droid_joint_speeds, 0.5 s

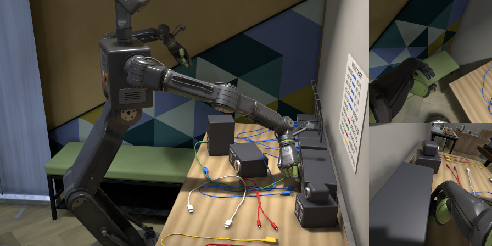R joints 75 30 -115 39 -114 81 -19, 571 -488 32, 30 -29 -91, -65 -76 3, 0, tips 9 41 104, 18 59 109, 7 45 62, -10 43 56, -22 42 51. L joints 127 96 -114 125 -109 74 -83, 419 394 294, 29 -46 -84, -60 -77 22, 20, tips 15 -29 124, 23 -64 125, 6 -64 125, -10 -40 66, -21 -39 59. Torso joints 465. Base. Camera -277 -1715 794, 29 89 -35, 95 -31 0

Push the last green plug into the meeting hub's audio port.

[0.07, 0.19, -0.07, 0.43, -0.13, -0.07, 0.08, 1.00, -0.012, -0.068, 0.051, -0.018, 0.069, 0.056, 0.000, -0.001, 0.019, 0.000, -0.004, 0.016, 0.001, -0.006, 0.014, 0.00, 0.00, 0.00, 0.00, 0.00, 0.00, 0.00, 0.79, 0.000, 0.000, 0.000, 0.000, 0.000, 0.000, 0.000, 0.000, 0.000, 0.000, 0.000, 0.000, 0.000, 0.000, 0.000, 0.000, 0.000, 0.000, 0.000]
